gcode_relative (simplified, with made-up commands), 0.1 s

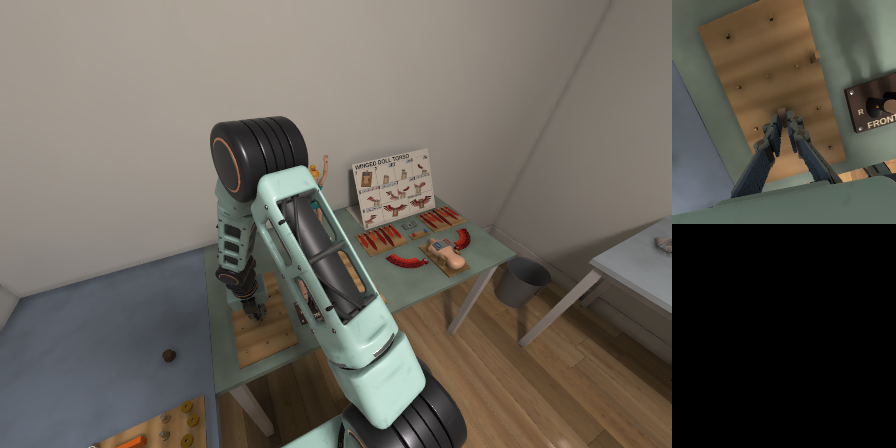R 477 149 43, 15 -2 -99, -7 -100 1, 12. Base. Camera -3 100 766, 70 -32 -64, -41 -91 0

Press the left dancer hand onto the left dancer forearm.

G91 G1 X-1.4 Y-0.5 Z3.5 A-3.1 B0.5 C3.5 S0.0
